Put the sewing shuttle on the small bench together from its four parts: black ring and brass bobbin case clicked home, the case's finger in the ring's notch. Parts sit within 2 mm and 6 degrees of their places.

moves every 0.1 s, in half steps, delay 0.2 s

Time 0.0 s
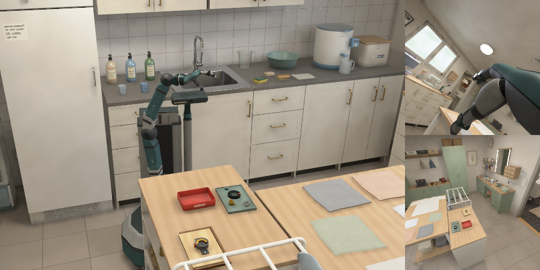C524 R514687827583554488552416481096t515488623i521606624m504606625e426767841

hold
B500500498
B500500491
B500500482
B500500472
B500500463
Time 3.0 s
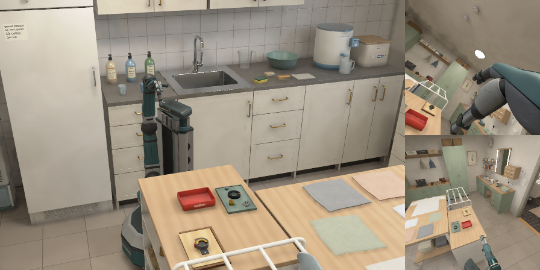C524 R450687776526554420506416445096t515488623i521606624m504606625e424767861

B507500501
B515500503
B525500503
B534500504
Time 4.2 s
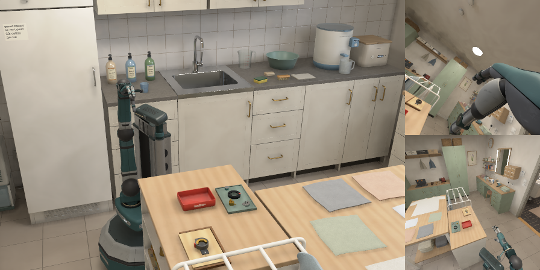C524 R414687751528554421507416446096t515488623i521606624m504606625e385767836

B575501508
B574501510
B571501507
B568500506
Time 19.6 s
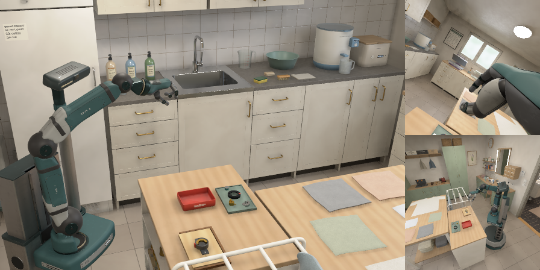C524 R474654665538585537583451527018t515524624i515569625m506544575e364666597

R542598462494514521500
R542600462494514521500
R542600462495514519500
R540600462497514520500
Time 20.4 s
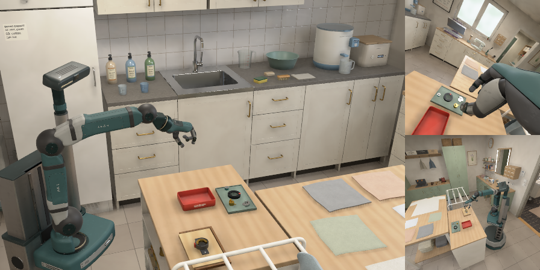C524 R490697651518595525597479511018t515524624i515569625m506544575e372665601

R533600459497514518500
R529596462497514518500
R523588468499510515500
R515576476498508510500
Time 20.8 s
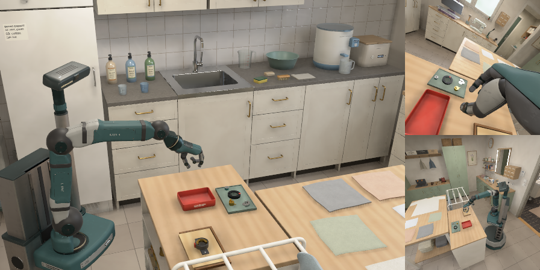C524 R496718643506597522600494501018t515524624i515569625m506544575e380666604

R508544484
hold
hold
hold
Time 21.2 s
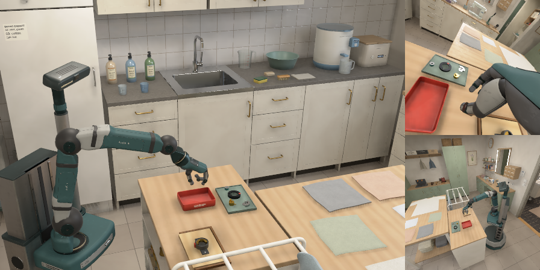C524 R499730639501598521600500496018t515524624i515569625m506544575e384666604

hold
R500500500
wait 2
R506500500
R531510507497496501500
R563524519494492500500
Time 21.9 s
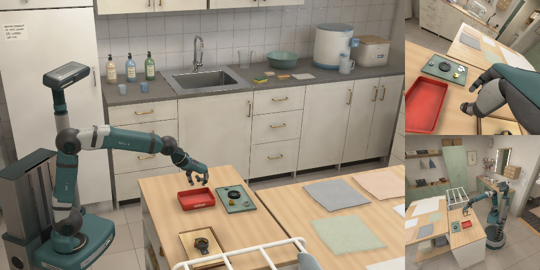C524 R499730639501598521600500496018t515524624i515569625m506544575e385666604

R588536529493490502500
R598538530492488499500
R601540532492488499500
R601542532492488499500
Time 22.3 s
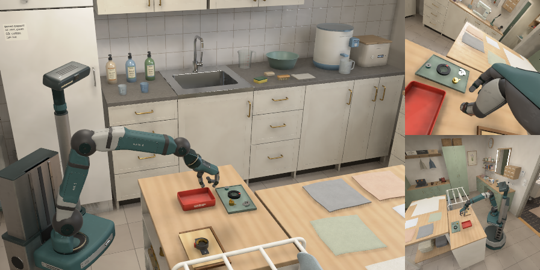C524 R515736644498599516600501503018t515524624i515569625m506544575e402671609

R601544533492488499500
R597544532493488497500
R589544529493488497500
R580542526494490498500
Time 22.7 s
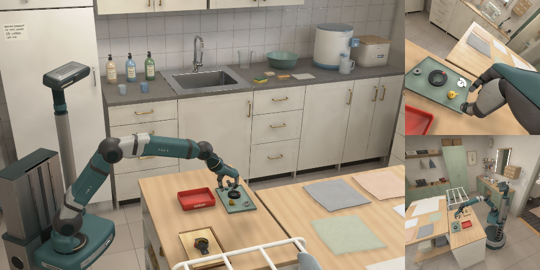C524 R535745650497599510599502512018t515524624i515569625m506544575e424684615

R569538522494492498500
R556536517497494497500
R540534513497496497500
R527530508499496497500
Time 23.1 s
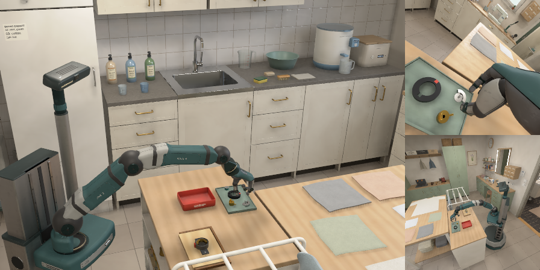C524 R550753654497600506598502518018t515524624i515569625m506544575e438699619

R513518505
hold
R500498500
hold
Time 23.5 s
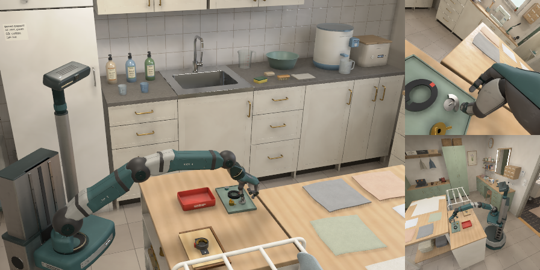C524 R553758656497600505598502520018t515524624i515569625m506544575e442704620

R500498500
R493486508499498504500
R485476516496494505500
R481484523495492507500
R480498525495492507500
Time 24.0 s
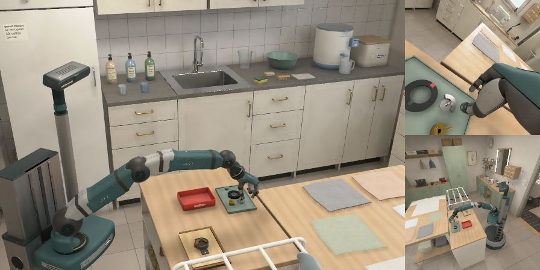C524 R553756657496600504598503521018t515524624i515569625m506544575e442704621

R483512522495492507500
R488516515496494505500
R493512506
R497504503
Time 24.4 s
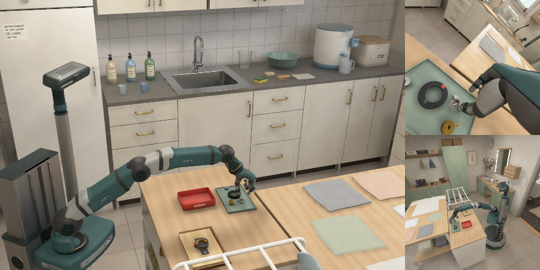C524 R549756661492600500596508526018t515524624i515569625m506544575e442706623

hold
hold
R498516499
R496530500
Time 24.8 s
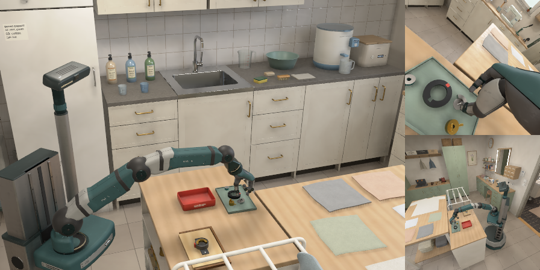C524 R548757661491600500596509527018t515524624i515569625m506544575e442705623

R496534500
R496526500
R498514499
hold
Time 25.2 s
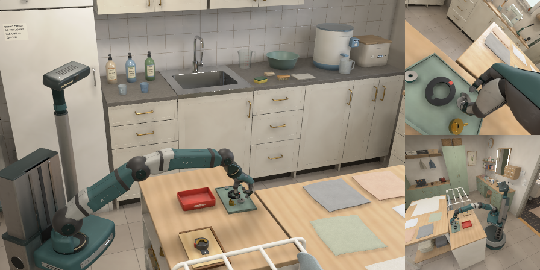C524 R548762662491600500596509527018t515524624i515569625m506544575e441705623

R500500500
hold
Rt500506500i500496500
hold
Ri500495500
Rt500504500i500495500
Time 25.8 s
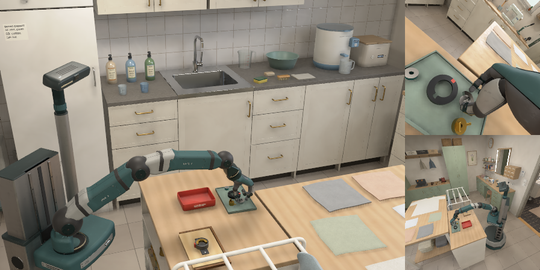C524 R547764662491600500596509527014t515527624i515568625m506544575e441704623

Rt500501500i500499500
Rt500502499i500498499m500500498
Rm500500497
R501502498504508501500t500504499i500496499m500500497
R501502496510516502500m500500498
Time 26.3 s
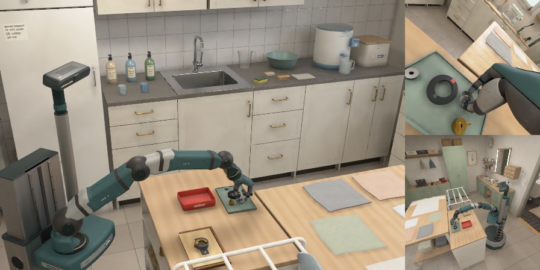C524 R547764662491600500596509527011t515529624i515565625m506544574e441704623

R500502494512522502500
R500500494514524503500
R500500494515526501500
R500502494517526500500
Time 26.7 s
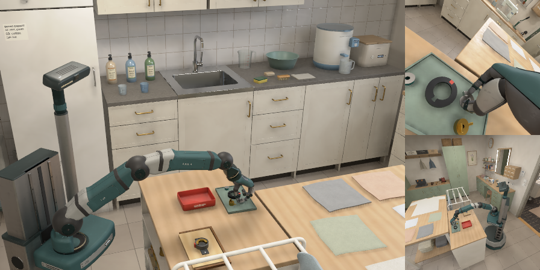C524 R547764661490599508598509516010t515529624i515565625m506544571e440703622

R498502493517528500500
R498500493520528499500
R496502492520530497500
R496502492522530498500
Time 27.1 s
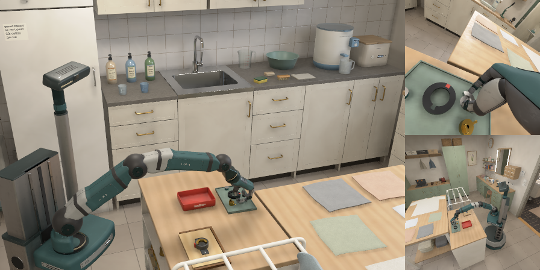C524 R547764661492597522600508498010t515529624i515565625m506544571e438699621

R496502492523528496500
R498502493522526493500
R496502494522526493500
R496502494524524494500
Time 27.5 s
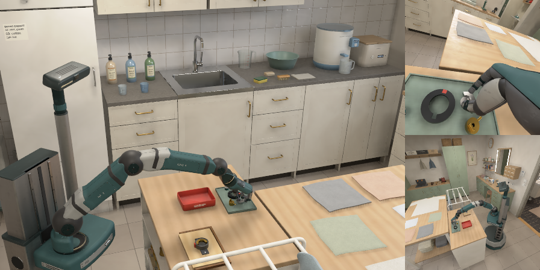C524 R547764660503592539597507476010t515529624i515565625m506544571e434694619

R496502494522522491500
R496502494521520491500
R496502494521518491500
R497504497519516490500
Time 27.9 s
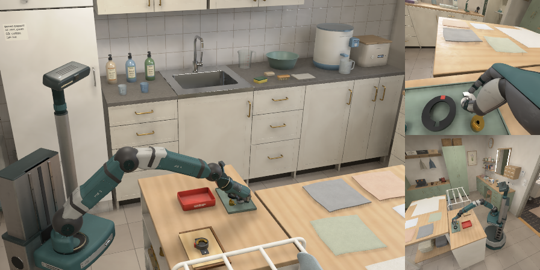C524 R547764659514585551593507464010t515529624i515565625m506544571e431690618

R497502497513510494500
hold
hold
hold
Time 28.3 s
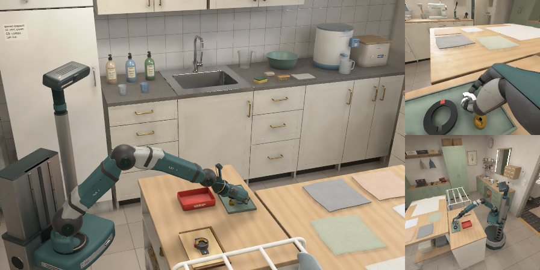C524 R546764659523578558589507456010t515530624i515565625m506544571e429689617

hold
hold
R502502501
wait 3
R501502498t500502500i500498500
Rt500499500i500499500
Rt500498500i500502500
R500502500t500496500i500505500
hold
hold
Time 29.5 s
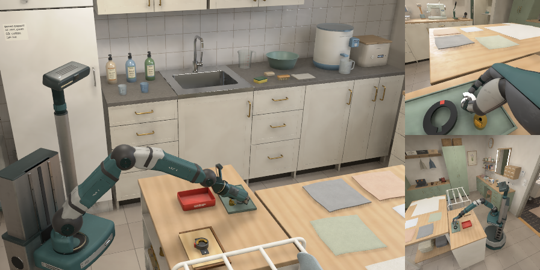C524 R547764659523578558589507456012t516528624i515565625m506544571e429689617

hold
Rt500499500i499504500
hold
Ri499504500
hold
Ri499503501
Ri499503501
hold
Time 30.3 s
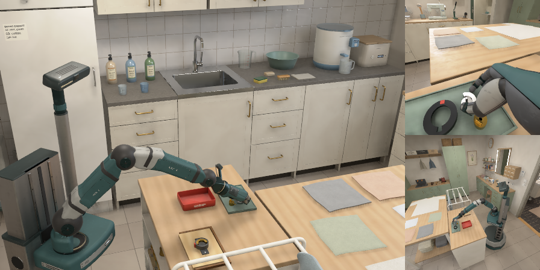C524 R547764659523578558589507456017t515525624i515570625m506544571e429689617

hold
R500502500501500496500
R500502500502500494500
hold
R500502500i500502500
hold
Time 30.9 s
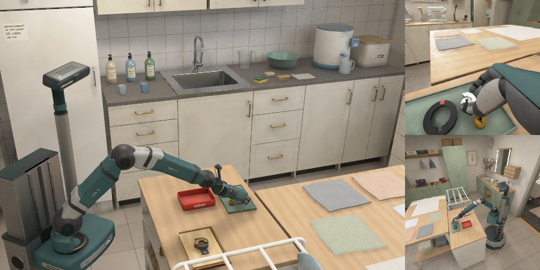C524 R547764659525577559590505456018t515525624i515570626m506544571e429688617

hold
Rt500505500i500496500m500500503
Ri500495500
Rt500505500i500495500
Rt500505500i500494500m500500501
Rt500504500i500494500
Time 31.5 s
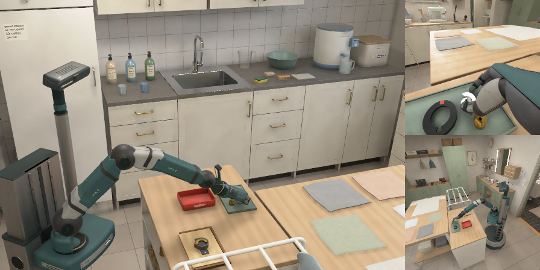C524 R547764659525577559590505456013t515528625i515568626m506544574e429688617

Rt500502499i500497499
Rt501505498i501494498m500500498
Rt501507498i501493498m500500497
Rt500505499i500496499m500500497
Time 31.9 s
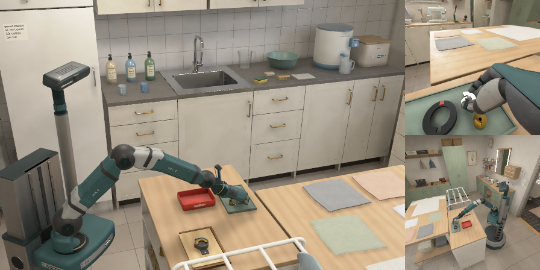C524 R547764659525577559590505456011t515529625i515566626m506544574e429688617

R500498500t500504499i500497499m500500497
R500496500m500500497
R500490500
R500486500
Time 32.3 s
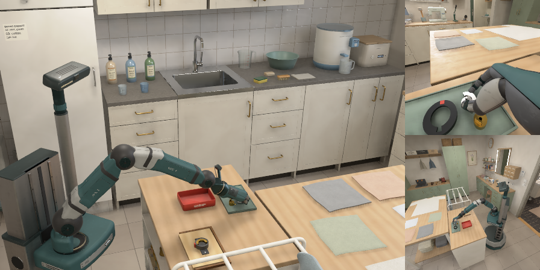C524 R547764659525577559590505456011t515529624i515565625m507544570e429688617

R500486500
R500488500
hold
hold
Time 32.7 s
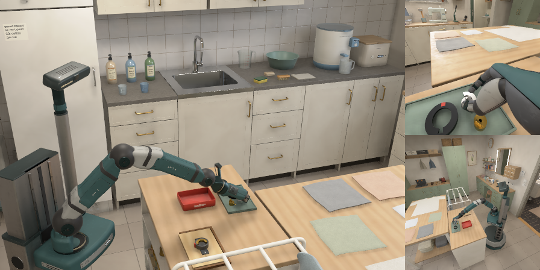C524 R547762659525577559590505456011t515529624i515565625m507544569e428688617

hold
R495488492
R488476481500502500500
R479468464498504499500
R472472449496504499500
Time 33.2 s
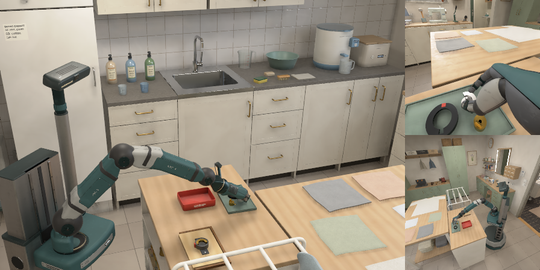C524 R546760658525577559589505456011t515529624i515565625m507544569e426686616

R463476435496506499500
R456478424496508499500
R451480415494508500500
R450482411494508500500
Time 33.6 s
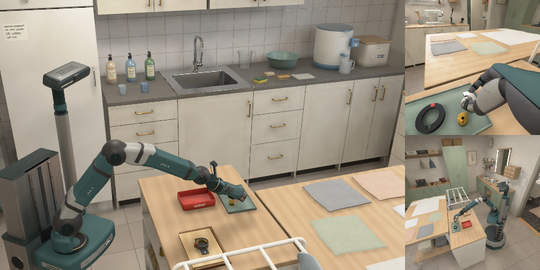C524 R539754645529578556587503451011t515529624i515565625m507544569e418679611

R449486408494510500500t501506499i500496499m500500499
R448490406494510500500i500495499m500500498
R448492406494512500500t502507498i501494499
R446494405494512500500m500500498
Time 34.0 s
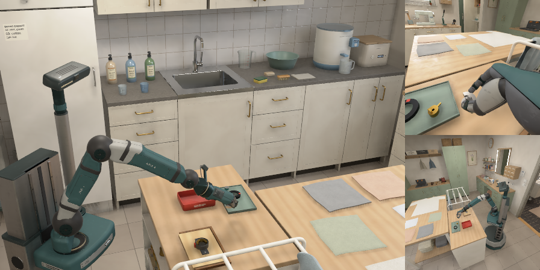C524 R529751629533579551584500447011t515529624i515565625m507544568e406672605

R448496406494512500500t501508498m500500498
R448498406494514500500
R449500408494514500500
R448502410494514500500
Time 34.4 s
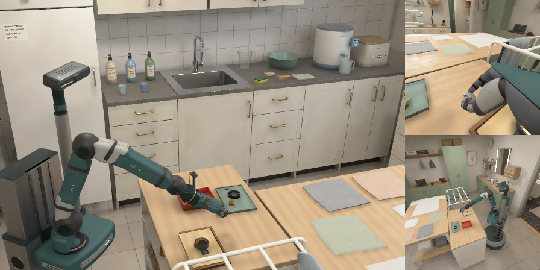C524 R519750610537581545580497439010t515529624i516565626m507544566e395668601

R452506416495514502500
R460508425495512502500
R466510436496512500500
R470512444496510500500
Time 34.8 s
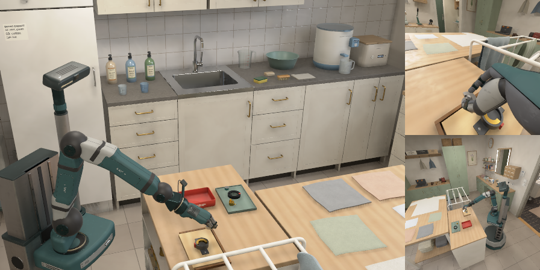C524 R509751592542582538573495432010t515530624i516565626m507544565e388667599

R478516457497508501500t502507499
R484518468498506499500t502504499i500496499m500500501
R492514482
Rt501505499m500500502
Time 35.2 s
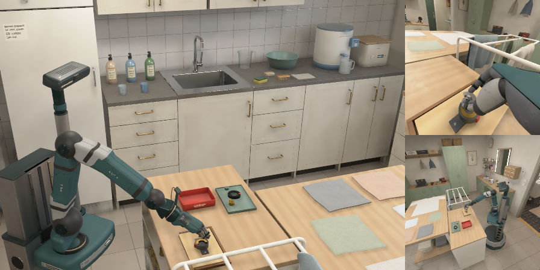C524 R503754583544583534569493428010t515530625i516565626m507544565e386666599

R499500497499500502500
hold
hold
hold
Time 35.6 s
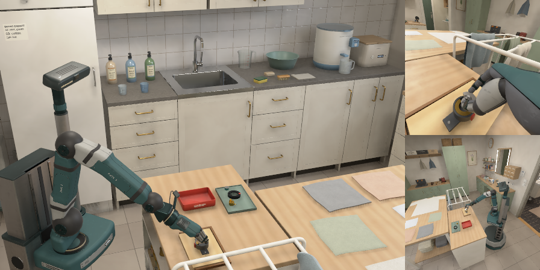C524 R502755581544583533568493427011t516529625i515565625m507544567e386666598

hold
R501504503498498499500
R502508505497496501500
R501510503
R500506500
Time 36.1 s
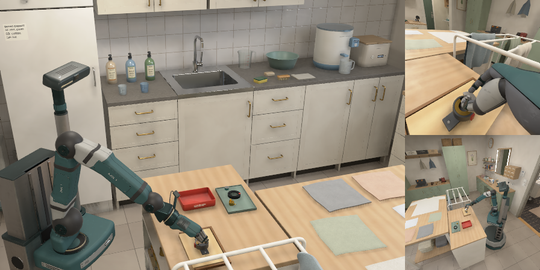C524 R503756581543584533569492428010t516529625i515565625m507544567e387666598

R498506499
R500506500
R499504502
R499502502
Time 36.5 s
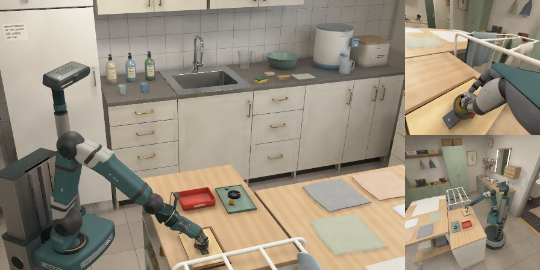C524 R503757581543584533569493428010t516529625i515565625m507544567e387667598

R499502502
hold
R500502500
R500502500
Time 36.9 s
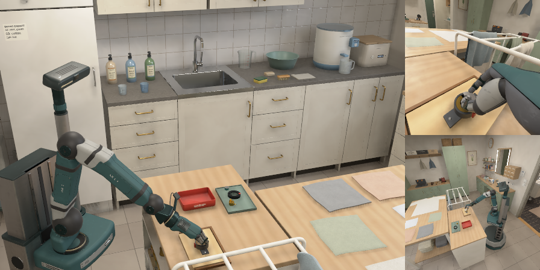C524 R503758582543584533570493429010t516529625i515565625m507544567e388667598

R500502500
R500502500
hold
hold
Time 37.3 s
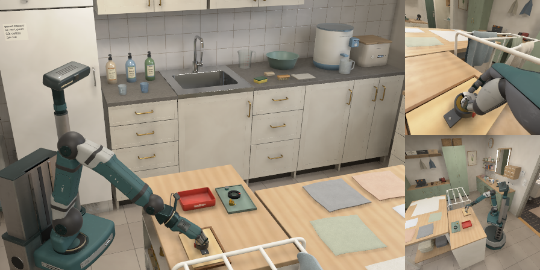C524 R503758582543584533570493429010t516529625i515565625m507544567e388667598

Rt499504499i500497499m500500501
Rt500501500i500499500
Rt500499500i500501500m500500499
Rt500496500i500503500m500500499
